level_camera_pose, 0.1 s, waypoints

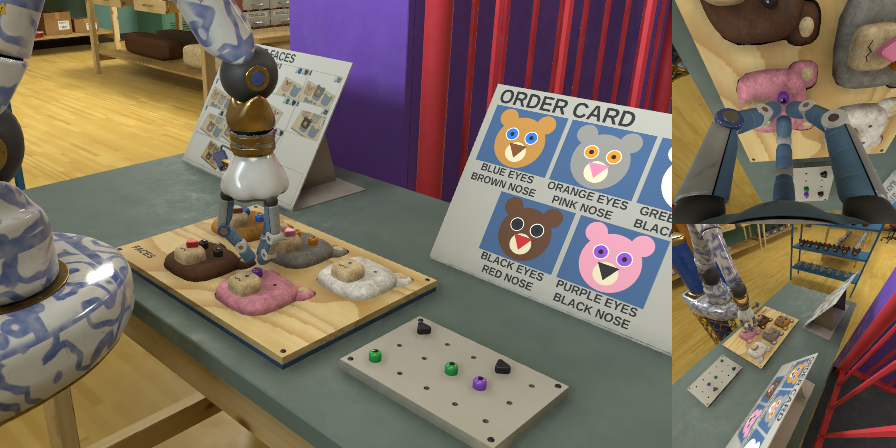R -107 415 894, 1 100 0, 99 -1 14, 7, tips 0 -12 146, 10 5 146, -9 5 146. Base. Camera 488, 0 38 92, 100 0 0
R473604473501600500599499514007t500500500i500500500m500500500 B500500500

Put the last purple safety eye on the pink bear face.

R486603462501600500594499533018t500496501i506503501m494503501
